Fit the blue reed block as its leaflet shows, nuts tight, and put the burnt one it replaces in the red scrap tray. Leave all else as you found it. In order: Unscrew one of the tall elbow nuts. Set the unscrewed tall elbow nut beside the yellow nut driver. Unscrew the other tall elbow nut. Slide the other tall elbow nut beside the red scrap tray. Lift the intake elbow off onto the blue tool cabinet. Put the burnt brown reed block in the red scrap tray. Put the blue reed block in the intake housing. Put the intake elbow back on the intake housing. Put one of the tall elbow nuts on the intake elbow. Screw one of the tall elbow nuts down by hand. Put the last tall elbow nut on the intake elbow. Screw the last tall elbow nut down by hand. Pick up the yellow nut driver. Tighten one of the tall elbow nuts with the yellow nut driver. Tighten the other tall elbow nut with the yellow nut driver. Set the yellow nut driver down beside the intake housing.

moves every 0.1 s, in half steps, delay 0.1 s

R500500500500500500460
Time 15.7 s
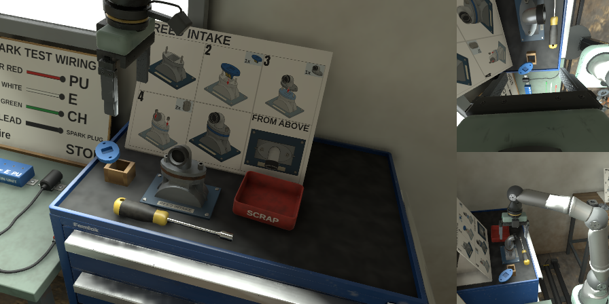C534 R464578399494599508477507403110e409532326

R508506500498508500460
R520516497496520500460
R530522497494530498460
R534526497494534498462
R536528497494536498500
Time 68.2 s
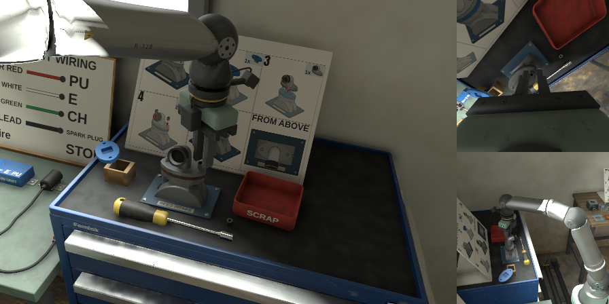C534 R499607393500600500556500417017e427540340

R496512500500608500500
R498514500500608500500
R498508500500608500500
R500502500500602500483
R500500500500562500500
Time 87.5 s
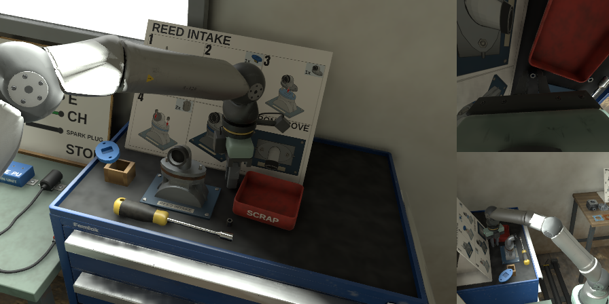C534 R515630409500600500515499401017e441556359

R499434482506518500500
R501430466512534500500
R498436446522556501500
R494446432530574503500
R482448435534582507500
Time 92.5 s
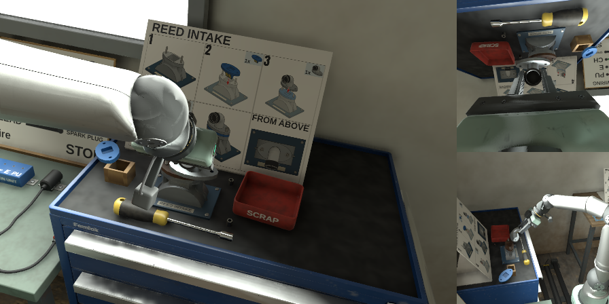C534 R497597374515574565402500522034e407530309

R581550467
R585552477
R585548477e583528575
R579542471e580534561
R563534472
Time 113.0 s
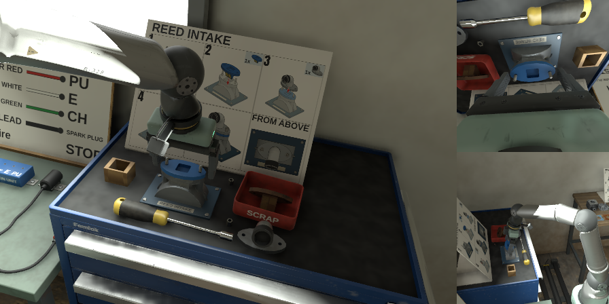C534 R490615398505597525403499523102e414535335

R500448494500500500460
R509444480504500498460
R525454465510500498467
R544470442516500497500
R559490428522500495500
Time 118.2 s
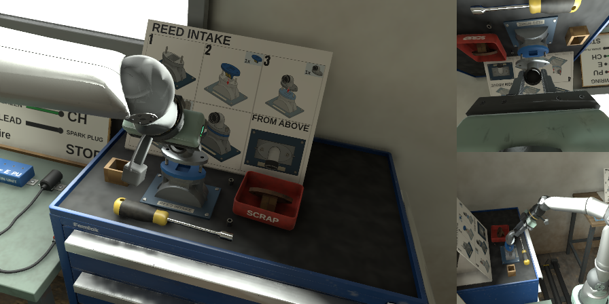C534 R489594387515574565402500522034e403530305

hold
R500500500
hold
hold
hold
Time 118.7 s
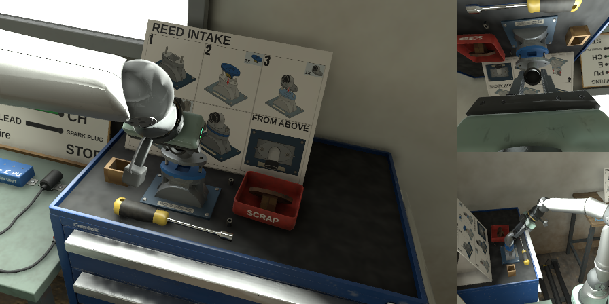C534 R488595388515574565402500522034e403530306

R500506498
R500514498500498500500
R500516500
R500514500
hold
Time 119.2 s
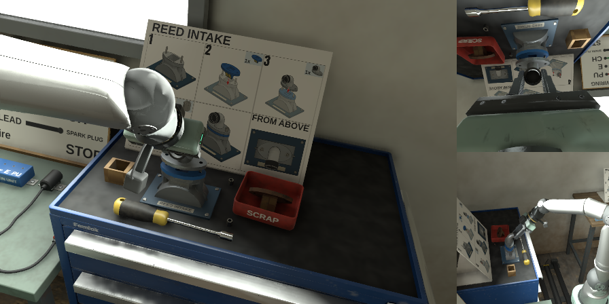C534 R488598388514574565402500521034e404530307

hold
hold
R500512500
R500524500
R500518500
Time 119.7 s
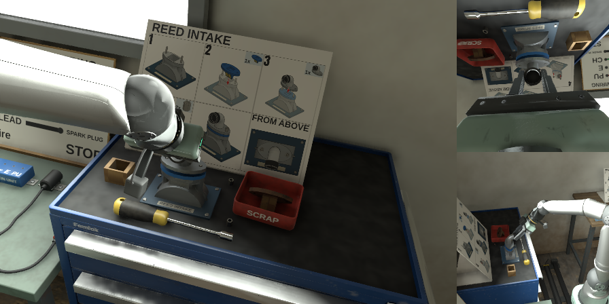C534 R488601388514574565402500521034e405530308

hold
hold
R500504500498500500520
hold
hold
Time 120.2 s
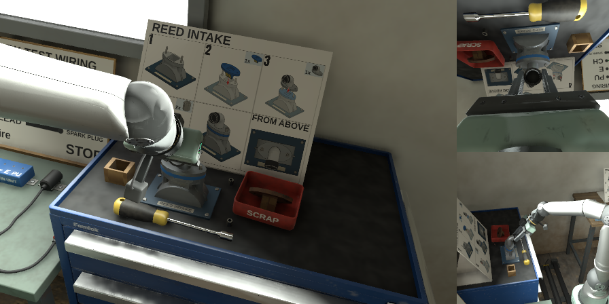C534 R488602388514574565402500521054e405530308

hold
hold
hold
R497478486
R499458472500496498464
R525464459491482486500
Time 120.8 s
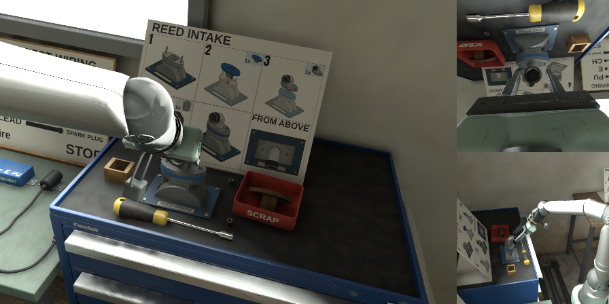C534 R488597385514574565402501520052e403530305

R553486460481464473500
R557508482473444461500
R546522506468430455500
R533530527468424455500
R525530533468422457500
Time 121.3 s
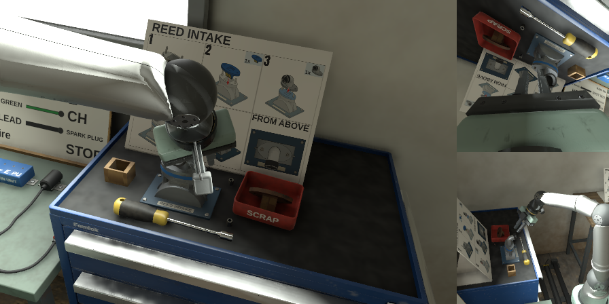C534 R500598382511584554410531470018e410531315

R521530537468420459500
R521530539469416463500
R521528537471414467500
R521528537471414471500
R519528537471412475500
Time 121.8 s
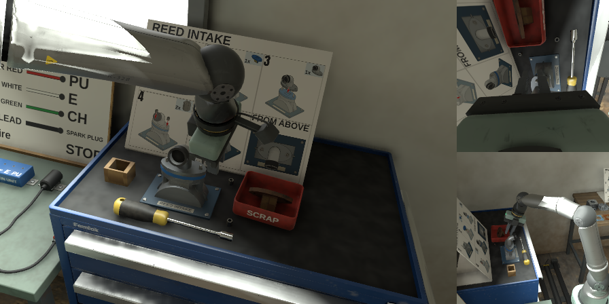C534 R506607392507594534475535410018e421536332

R519528537473412479500
R521528537475410483500
R521528537475408485500
R521528537476408489500
R519526535476410495500
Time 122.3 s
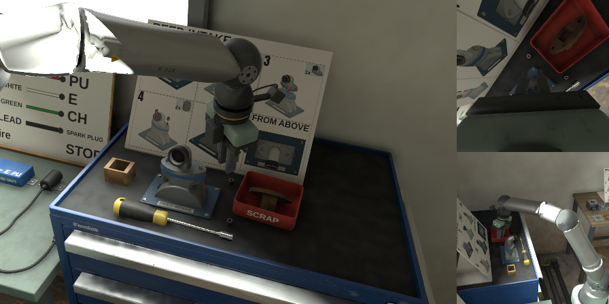C534 R512614402503599514559509420018e432544346

R517522531480422499500
R513518524486438501500
R508510512492466500500
hold
hold
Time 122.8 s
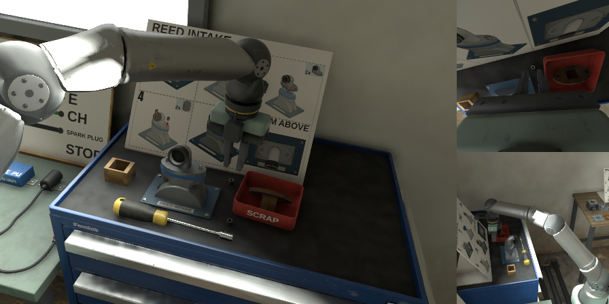C534 R515619409500600500593500463018e442555355

hold
hold
R498516500
R498534500500502500500
R500538502500504500500
R500534500
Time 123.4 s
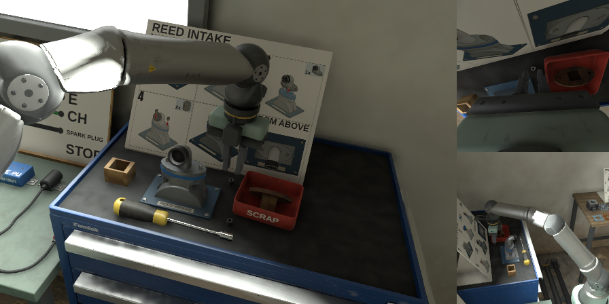C534 R515623409500600500593500462018e442555356

R500530500
R500524500
R500514500
hold
R500500500
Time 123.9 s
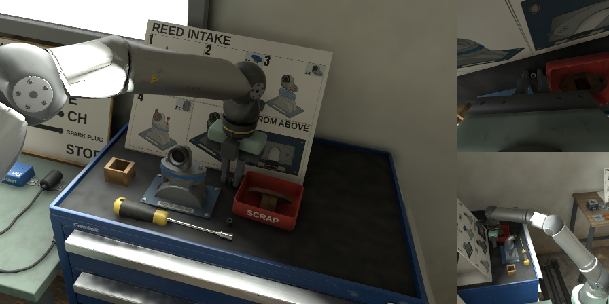C534 R515630409500600500592500461018e443556357

R500500500500500500482
hold
hold
hold
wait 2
R500472500
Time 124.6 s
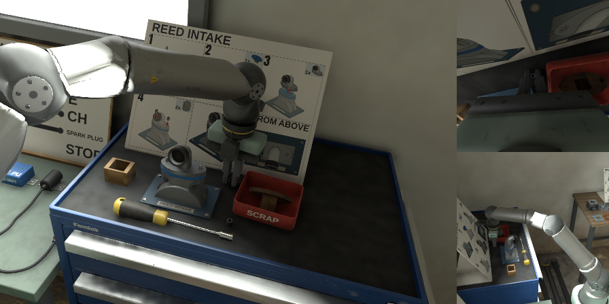C534 R515630409500600500592500461009e443556357

R498446500500496500500
R484452499500468500500
R468474501500436500500
R456482504500414500500
R452482504500404500500
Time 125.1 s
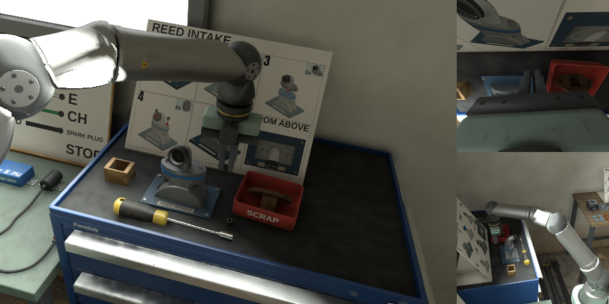C534 R509620409500600500600500503009e439551352

R450476504500400500500
R448470504500398500500
R448468504500398500500
R450468504500398500500
R452468498500398500500
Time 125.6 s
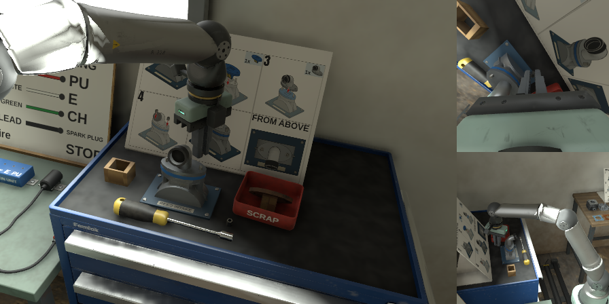C534 R496613410500600500561500579009e434545346

R454470490500398500500
R457474478500396500500
R463478465498398500500
R466480455498402500500
R470484453500410502500
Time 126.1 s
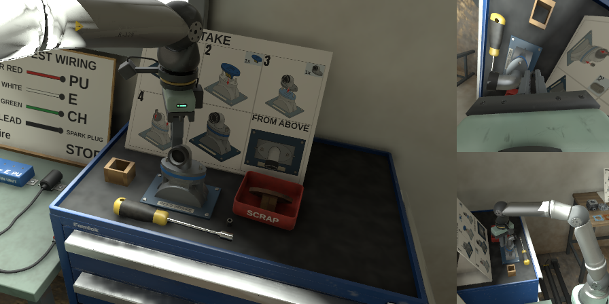C534 R484605404501600500468500595009e428539336

R485500465500438502500
R499514482500468500500
R504514494500488500500
R502504498500496500500
hold
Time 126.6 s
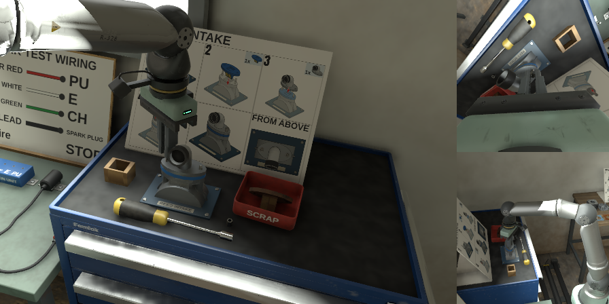C534 R482606397500600500433500574009e423536329

hold
hold
R500502500
R500506500
R500508500
R500508500
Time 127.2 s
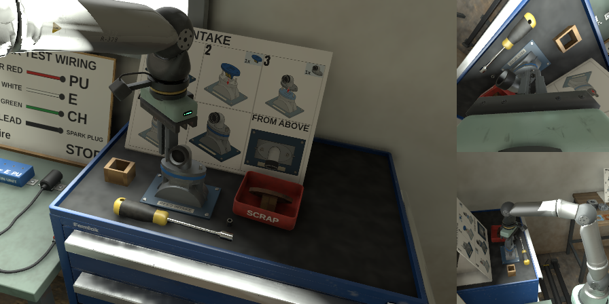C534 R482607397500600500433500574009e424536329

R500508500
R500508500
hold
hold
R500502500500544500500
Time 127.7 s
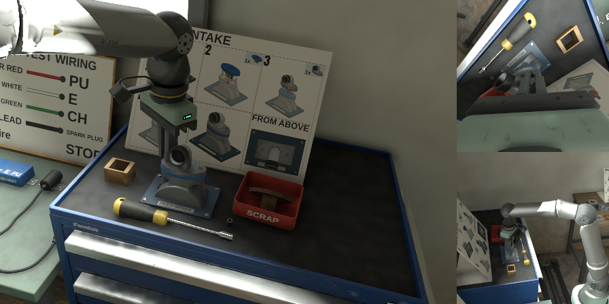C534 R482608397500600500433500574009e424536329

R500502500500588500500
R500502500500602500500
R500502500500604500500
R500502500500604500500
R500502500500604500500
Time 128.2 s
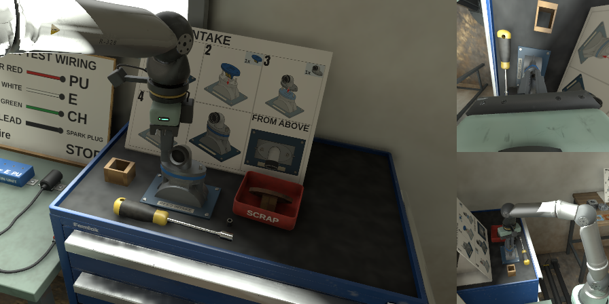C534 R482609397500600500518500598009e422536331

R500502500500604500500
R500502500500604500500
R500500502500604500500
R500500502500604500500
R500500502500602500500
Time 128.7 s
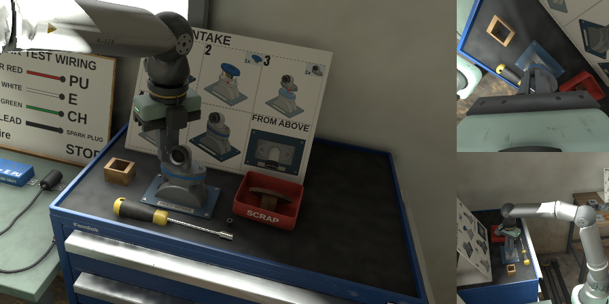C534 R482609397500600500588500547009e421536332

R500500502500602500500
R500500502500602500500
R500500502500602500500
R500500502500602500500
R500500502500604500500
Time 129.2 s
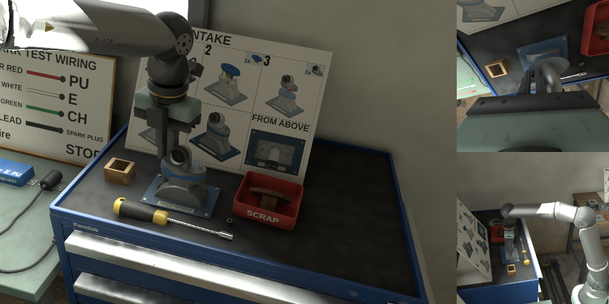C534 R482609397500600500588500453009e420536333

R500500502500604500500
R500500502500602500500
R500500502502602500500
R500500500500602500500
R500500500500602500500
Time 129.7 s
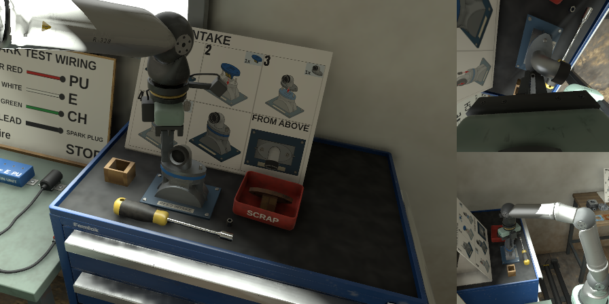C534 R482609397500600500499500400009e418536335

R500500500500602500500
R500500500500602500500
R500500500500596500510
R500500500500560500508
hold
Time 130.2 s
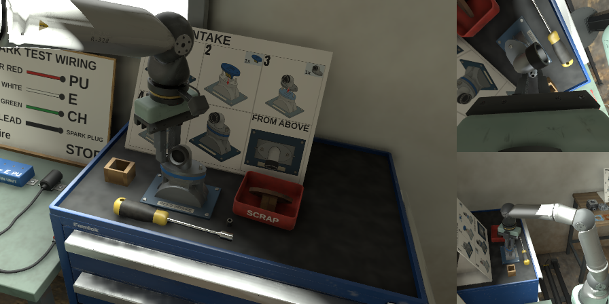C534 R482609397500600500426500433019e416536336

hold
R500500500500492500500
R500494500500454500500
R500488500500412500500
R496486500500394500500
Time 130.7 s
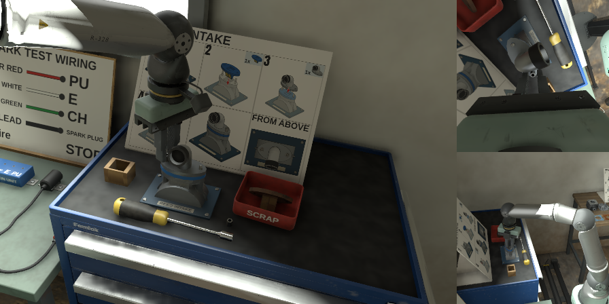C534 R482608397500600500442500419017e416536336

R494490502500392500500
R496494502500392500500
R500498500500392500500
R500500500500390500500
R500502500500392500500
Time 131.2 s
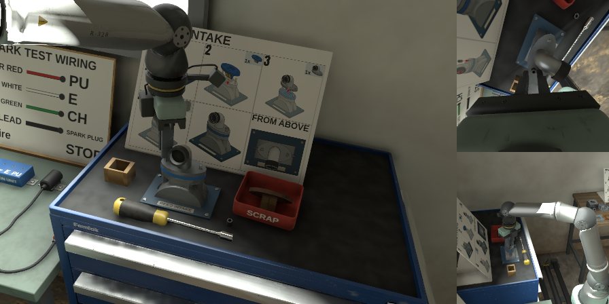C534 R481606398500600500551500414017e418536334

R500502500500392500500
R500500500500392500500
R500500500500392500500
R500500500500390500500
R500500500500390500500
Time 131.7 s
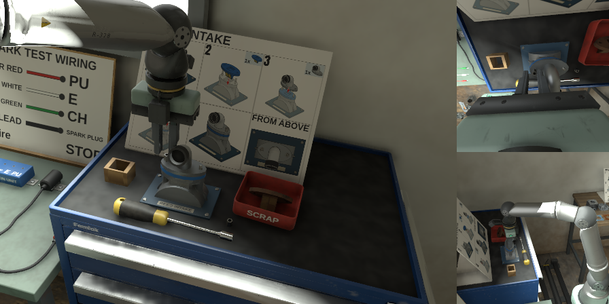C534 R481606398500600500600500501017e419535332

R500500500500392500500
R504504500500392500500
R506508498500392500500
R504512498500392500500
R502514500500392500500
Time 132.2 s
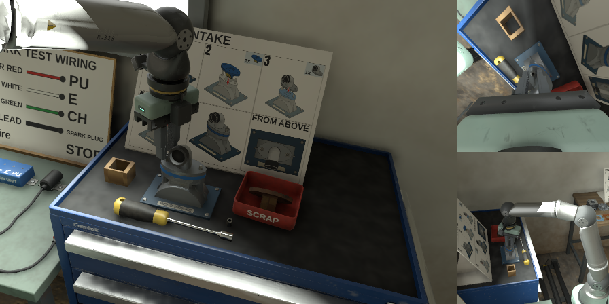C534 R482608397500600500550500587017e421536331

R500510502500392500500
R500502500500398500483
R500498498502436500500
hold
R500498500500498500500
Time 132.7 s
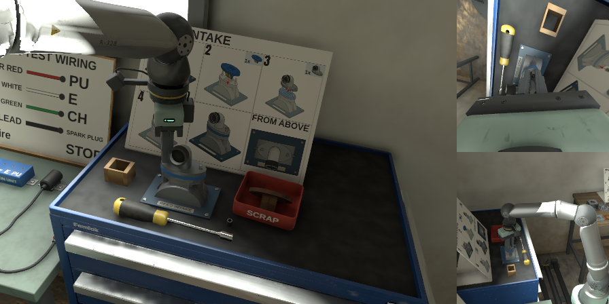C534 R482609397500600500482500598010e422536331

R500498500500508500500
R500498500500546500500
R500498500500588500500
R500498500500606500500
R500498500500608500500
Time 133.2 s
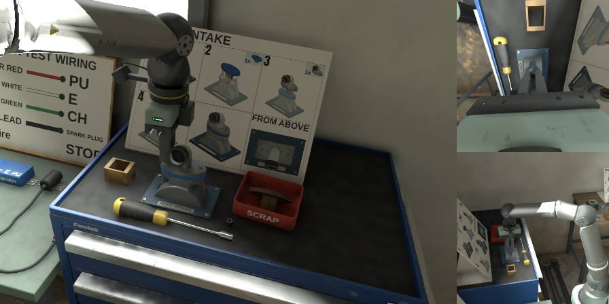C534 R482609397500600500537500593010e421536331

R500498500500608500500
R500498500500610500500
R500498500500610500500
R500498500500608500500
R500498500498608500500
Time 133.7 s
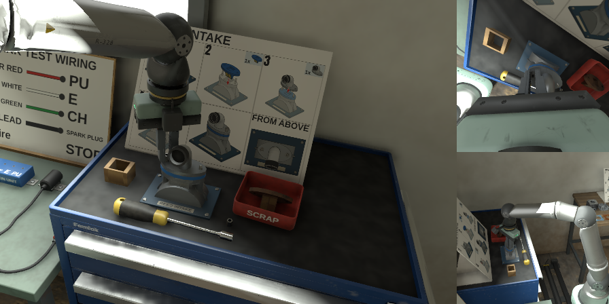C534 R482609397500600500597500525009e420536332

R500498500500608500500
R500498500500610500500
R500498500500610500500
R500498500500608500500
R500498500500608500500
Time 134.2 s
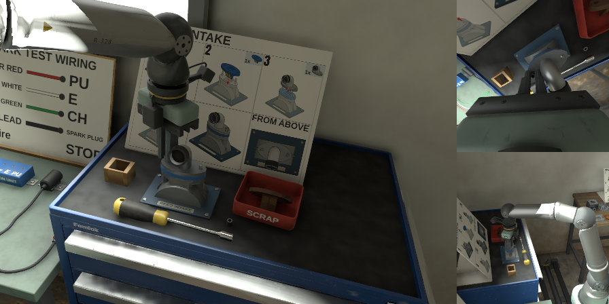C534 R482609397500600500570500428009e419536334

R500498500500608500500
R500498500500608500500
R500498500500608500500
R500498500500608500500
R500498500500610500500
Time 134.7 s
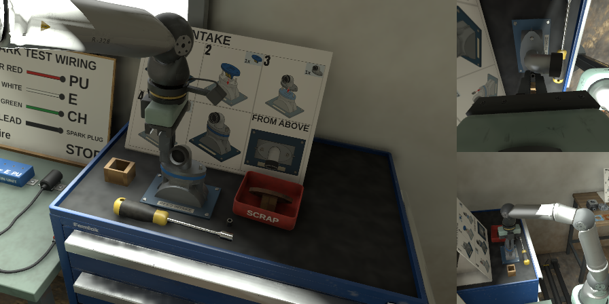C534 R482609397500600500473500404009e417536336

R500498500502602500500
R500498500500562500500
R500498500500520500500
hold
hold
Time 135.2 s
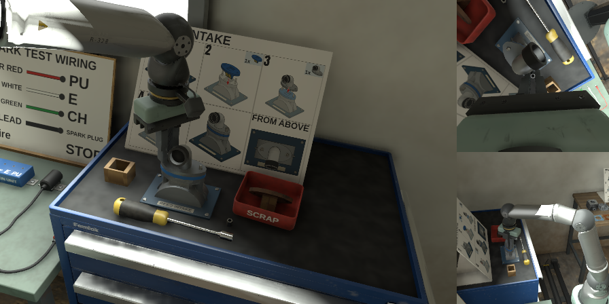C534 R482609397500600500424500435009e416536337

hold
hold
R500496500
hold
hold
R500496500500500500510
R500496500500500500508
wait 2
R500498500500476500500
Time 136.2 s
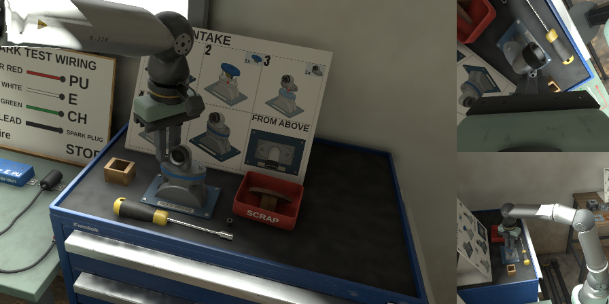C534 R482608397500600500424500435017e416536337

R498492500500432500500
R496488500500400500500
R496488502500392500500
R496492502500392500500
R498496500500392500500
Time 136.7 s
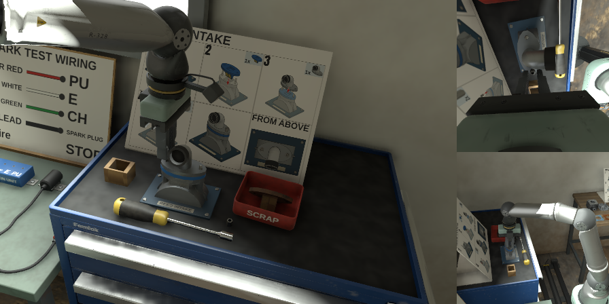C534 R481606397500600500480500402017e417536335

R498498500500392500500
R500500500500390500500
R500502500500390500500
R500500500500392500500
R500500500500392500500
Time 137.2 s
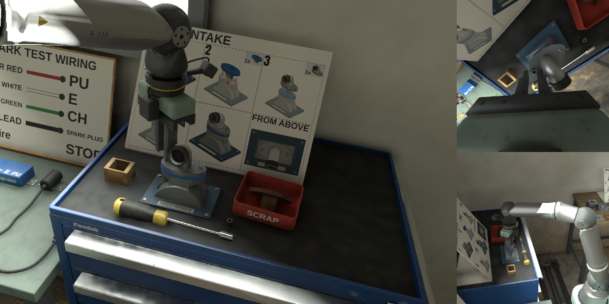C534 R481606398500600500575500434017e418535334

R500500500500392500500
R500500500500392500500
R500500500500390500500
R502502500500390500500
R504506500500392500500
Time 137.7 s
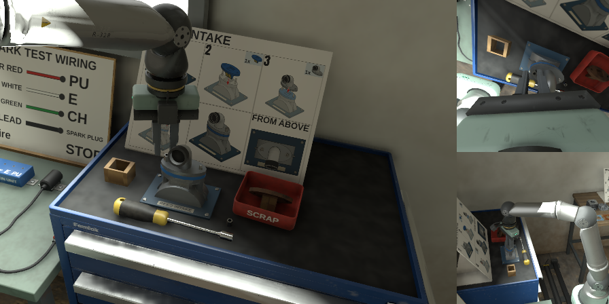C534 R481606398500600500595500532017e419535332

R506510498500392500500
R504514498500392500500
R500512500500392500500
R500506500500390500500
R500500500502416500483
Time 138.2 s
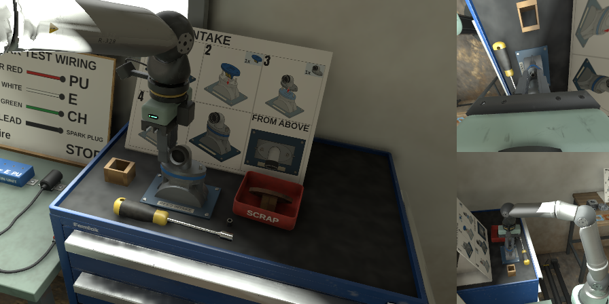C534 R482609397500600500510501599017e422536331

R500500500502460500500
hold
hold
R500500500500526500500
R500500500500570500500
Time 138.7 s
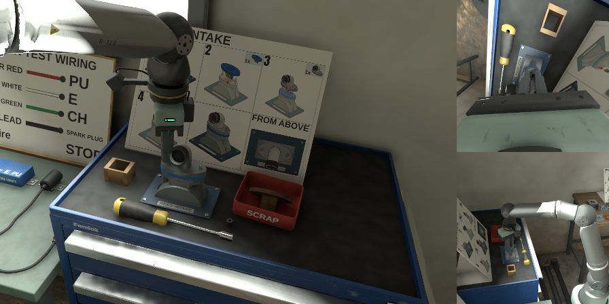C534 R482609397500600500482500598009e422536331

R500500500500600500500
R500500500500608500500
R500500500500608500500
R500500500500608500500
R500500500500608500500
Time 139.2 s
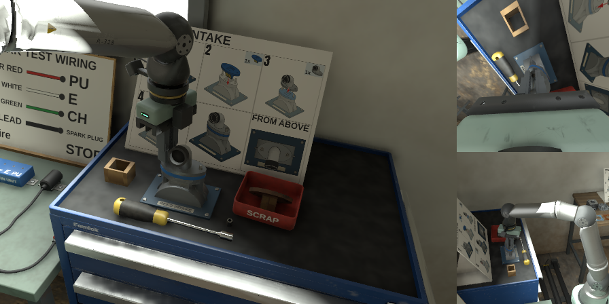C534 R482609397500600500564500577009e421536332

R500500500500610500500
R500500500500610500500
R500500500500608500500
R500500500500608500500
R500500500500608500500
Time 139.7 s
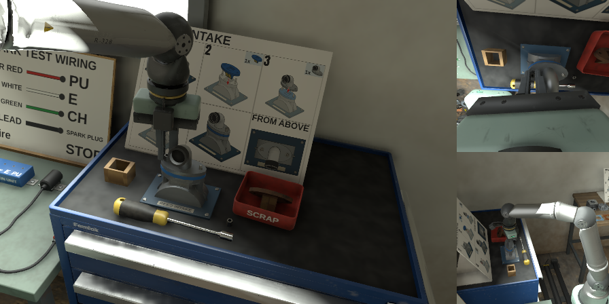C534 R482609397500600500596500473009e419536334

R500500500500608500500
R500500500500608500500
R500500500500610500500
R500500500500610500500
R500500500500608500500
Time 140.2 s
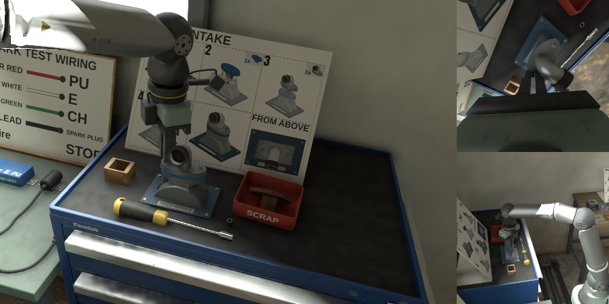C534 R482609397500600500535500406009e418536335

R500500500500608500500
R500500500500608500500
R500500500500608500500
R500500500500584500510
R500500500500540500508
